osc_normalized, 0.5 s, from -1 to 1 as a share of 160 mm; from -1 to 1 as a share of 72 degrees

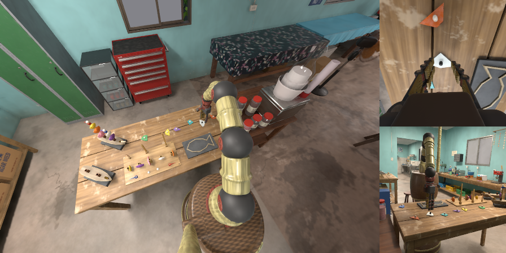R 720 -121 71, -1 0 -100, -97 -25 1, 48. Base. Camera 53 175 1025, 54 -13 -83, -23 -97 0

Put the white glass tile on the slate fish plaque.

[0.009, 0.010, -0.002, 0.000, 0.000, 0.000, 0.27, 0.000, 0.000, 0.000]
